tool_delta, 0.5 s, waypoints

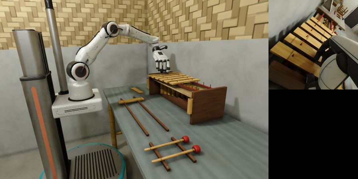R 230 250 1242, 2 100 1, 31 1 -95, 28, tips 23 31 154, 24 101 157, 9 62 105, -14 57 94, -31 56 85. Base. Camera 434, -1 29 96, 100 4 0

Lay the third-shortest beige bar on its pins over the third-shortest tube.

R465506462500500500501t500500501i500500500m500500500r500500500l500500500 B500500500
